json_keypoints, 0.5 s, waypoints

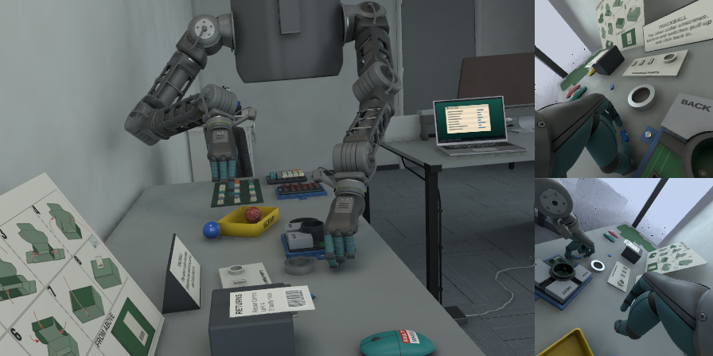R 504 -206 130, 0 0 -100, 100 -1 0, 8, tips 15 30 124, 16 63 125, 6 44 74, -10 40 66. L 689 0 -2, -1 0 -100, -90 43 1, 19, tips 17 -23 107, 17 -71 108, 6 -44 74, -10 -40 66. Base. Camera 1637 -175 391, -98 5 -21, 6 99 -8
{"right": {"points": [503.6, -205.4, 250.3, 490.1, -205.7, 130.3, 518.3, -205.9, 130.4], "thumb": [15.2, 30.1, 124.0], "index": [15.7, 63.2, 124.8], "middle": [6.5, 43.5, 74.0], "ring": [-9.8, 40.4, 66.1]}, "left": {"points": [689.4, -0.1, 117.7, 671.2, 8.8, -2.2, 706.3, -7.9, -2.5], "thumb": [16.7, -23.3, 106.5], "index": [16.9, -70.6, 107.6], "middle": [6.1, -43.8, 74.4], "ring": [-9.8, -40.2, 65.9]}, "base": [0.0, 0.0, 0.000]}

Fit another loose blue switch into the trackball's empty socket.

{"right": {"points": [503.9, -205.7, 250.5, 490.2, -206.0, 130.4, 518.8, -206.2, 130.6], "thumb": [15.2, 29.9, 124.1], "index": [15.3, 62.7, 124.8], "middle": [6.4, 43.5, 74.0], "ring": [-9.8, 40.5, 66.5]}, "left": {"points": [689.8, 0.1, 115.2, 671.5, 9.0, -4.7, 706.7, -7.7, -4.9], "thumb": [17.4, -22.8, 106.6], "index": [16.9, -70.7, 107.6], "middle": [6.1, -44.1, 73.9], "ring": [-9.8, -40.2, 66.7]}}
